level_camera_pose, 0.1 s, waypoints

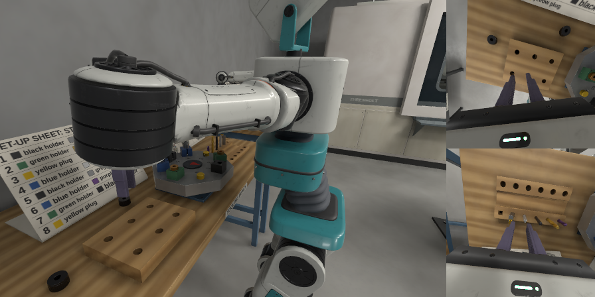R -6 319 1229, -1 100 0, -41 0 -91, 32. L -227 280 475, 0 100 0, 2 0 100, 30. Base. Camera 472, 1 35 94, 100 -2 0
R498580557499600500459500409032 L443570369500600500502500600030 B500500500

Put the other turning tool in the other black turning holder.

R503589565499600500459500409032 L443570369500600500502500600031
